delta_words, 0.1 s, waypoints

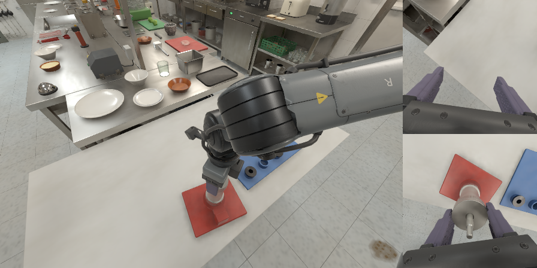R 45 399 176, 0 100 -1, 49 1 87, 59. L -513 298 43, 10 84 53, 89 16 -43, 94. Base. Camera 616, 0 76 65, 100 0 0

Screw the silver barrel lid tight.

R up 1 cw 8 close 11 L right 0 B500500500
